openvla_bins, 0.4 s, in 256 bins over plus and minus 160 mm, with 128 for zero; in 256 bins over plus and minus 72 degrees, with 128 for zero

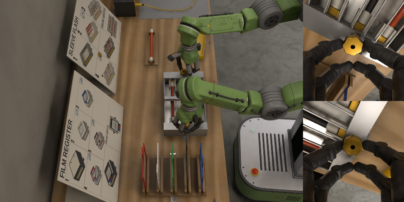R 151 -131 1593, 5 54 84, -46 -73 50, 25, tips 19 -21 147, 18 20 147, -18 7 142, -18 -7 143. L 140 98 1445, 4 55 84, 89 -40 21, 26, tips 18 20 147, 18 -22 147, -18 -8 143, -18 7 143. Base. Camera 1349, -4 -54 -84

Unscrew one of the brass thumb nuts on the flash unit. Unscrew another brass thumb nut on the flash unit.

128 137 122 131 171 195 73 128 122 128 128 133 128 128 139 131 128 117 131 117 129 128 131 171 194 73 128 133 128 128 123 128 128 117 130 128 139 130 128 128 128
